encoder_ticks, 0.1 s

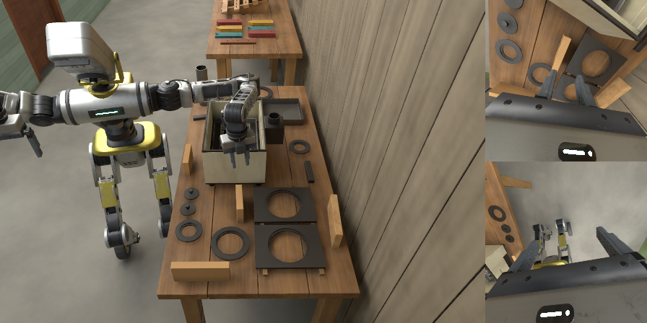R joints 153 49 -118 107 -47 100 -128, 337 -222 420, 0 0 -100, 0 -100 0, 110. L joints 91 92 -76 117 -87 104 26, 326 430 248, 2 7 -100, -2 100 7, 37. Torso joints 307. Base. Camera 1185 254 1065, -72 15 -68, 21 98 -1
3789,2606,701,3271,1513,3191,594,110,3082,3089,1188,3374,1057,3233,2344,37,307,0,0,2048

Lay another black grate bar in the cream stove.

3789,2606,701,3271,1513,3191,594,110,3063,3175,1194,3325,1030,3220,2177,37,307,0,0,2048
